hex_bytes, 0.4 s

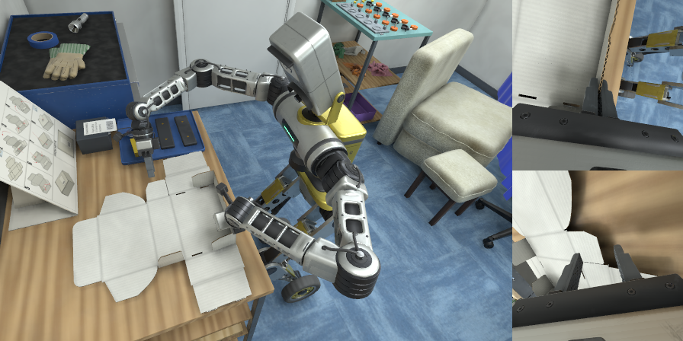R -281 833 733, 18 86 -47, -23 50 83, 50. L 5 815 537, -12 88 46, 93 -6 35, 3. Base. Camera 902, 8 73 68, 99 -10 0

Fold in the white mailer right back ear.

86081B83180E7F273B8B7800800800800800800FFF800800800
